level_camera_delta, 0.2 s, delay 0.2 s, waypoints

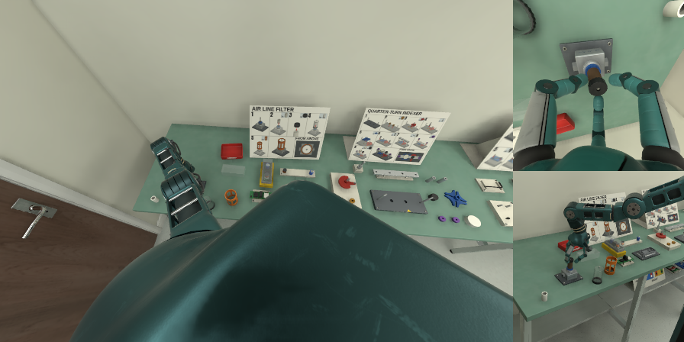R -343 755 391, -19 97 15, -76 -25 60, 38, tips 0 -28 153, 24 14 152, -23 13 153. Base. Camera 1718, 0 87 50, 100 0 0

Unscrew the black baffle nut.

R500500500499606500501t500500500i500499500m501499500 B500500500
